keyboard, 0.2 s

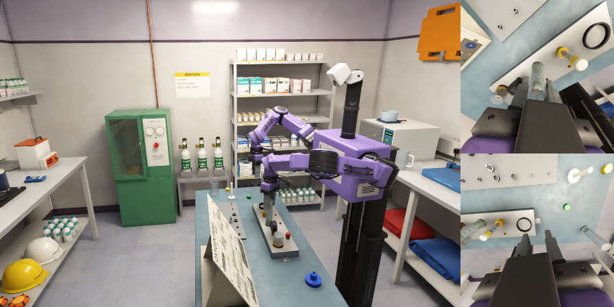R 133 580 1377, -1 100 0, -23 0 97, 32. L 178 644 1153, 0 100 0, 63 0 77, 34. Base. Camera 792, 0 32 95, 100 1 0

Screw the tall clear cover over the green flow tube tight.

L> e24 x33
